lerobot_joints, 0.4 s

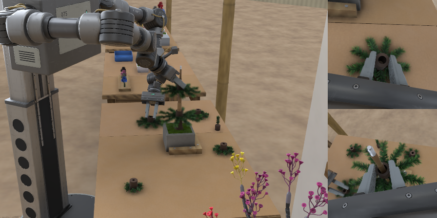R joints 96 0 -111 104 -33 -34 -52, 505 161 278, 43 61 -67, 82 -57 0, 26. L joints 53 70 -122 109 3 10 -145, 307 303 38, 19 -72 -67, -97 -26 0, 26. Torso joints 773. Base. Camera 1038 -1239 808, -36 84 -39, 92 40 2
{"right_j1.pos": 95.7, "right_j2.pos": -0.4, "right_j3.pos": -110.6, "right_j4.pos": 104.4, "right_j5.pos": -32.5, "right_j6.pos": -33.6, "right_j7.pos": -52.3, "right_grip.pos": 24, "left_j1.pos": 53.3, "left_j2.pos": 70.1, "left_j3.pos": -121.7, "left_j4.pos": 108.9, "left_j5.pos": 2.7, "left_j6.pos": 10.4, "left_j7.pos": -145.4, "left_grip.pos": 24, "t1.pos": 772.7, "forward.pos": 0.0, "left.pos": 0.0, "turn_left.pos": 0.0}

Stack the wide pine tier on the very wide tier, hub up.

{"right_j1.pos": 88.9, "right_j2.pos": -1.1, "right_j3.pos": -116.0, "right_j4.pos": 100.4, "right_j5.pos": -24.0, "right_j6.pos": -36.3, "right_j7.pos": -60.2, "right_grip.pos": 0, "left_j1.pos": 53.4, "left_j2.pos": 70.2, "left_j3.pos": -121.7, "left_j4.pos": 108.9, "left_j5.pos": 2.6, "left_j6.pos": 10.4, "left_j7.pos": -145.4, "left_grip.pos": 0, "t1.pos": 772.2, "forward.pos": 0.1, "left.pos": 0.0, "turn_left.pos": 0.0}
